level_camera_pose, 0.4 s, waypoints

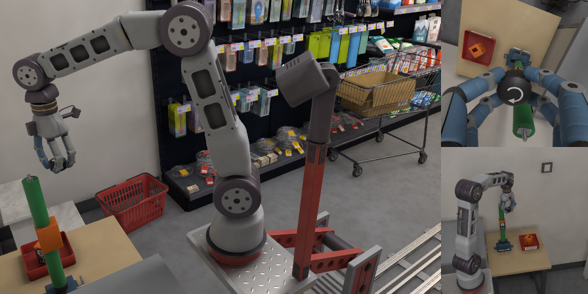R -437 479 839, 0 100 0, 80 1 -59, 22, tips 19 -19 146, 18 19 146, -18 20 145, -18 -20 146. Camera 926, 0 46 89, 100 0 0
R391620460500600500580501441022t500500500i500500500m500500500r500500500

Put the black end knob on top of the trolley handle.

R382610443500600501598500482007t500512496i500483494m500484494r500518494
